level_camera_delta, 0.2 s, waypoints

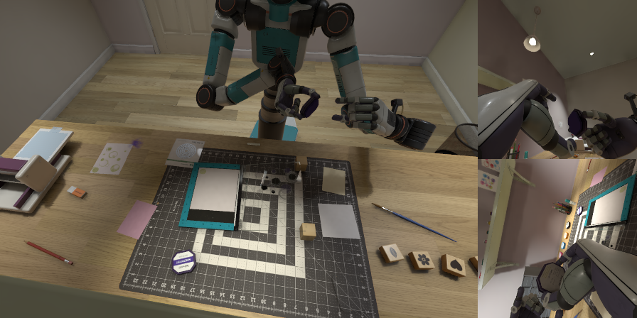R 167 406 471, 59 -25 -77, -65 42 -64, 32, tips 15 8 123, 15 79 123, 7 33 70, -8 29 64, -17 31 57. L 243 389 441, -93 20 30, 31 88 35, 52, tips 15 1 122, 15 -96 121, 6 -36 87, -8 -32 78, -18 -32 70. Camera 1403, -3 80 60, 100 3 0

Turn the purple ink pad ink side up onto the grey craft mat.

R500501499500500500485t501510499i501486499m500500501r500500499l501500501 L479505507494505501501t500500500i501500500m500500500r500500500l500500501
